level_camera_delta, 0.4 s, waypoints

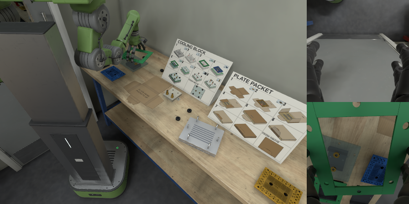R -119 657 1116, 1 100 0, -44 0 -90, 126, tips 19 -85 140, 18 86 139, -18 85 139, -18 -85 139. L -938 767 837, 0 100 0, -73 0 -68, 126, tips 18 74 147, 18 -74 147, -18 -74 147, -18 74 147. Base. Camera 832, 0 71 70, 100 0 0

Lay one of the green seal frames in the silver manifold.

R499500500t500523508i500468510m500463510r500535511 L499500500500500500500 B459496437
